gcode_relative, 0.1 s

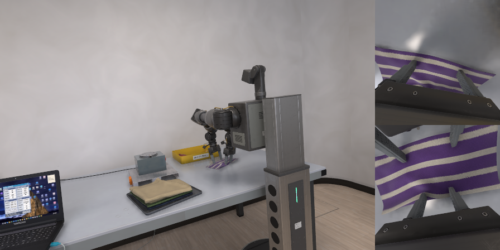R 468 10 19, 20 9 -97, 43 -90 0, 56. L 561 56 18, -20 -11 -97, 47 -88 0, 100. Base. Camera -1008 878 545, 93 -35 -12, -36 -93 -11

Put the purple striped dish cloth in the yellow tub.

T1 G91 G1 X0.2 Y-0.1 Z-1.1
T2 G91 G1 X0.0 Y0.0 Z-1.0
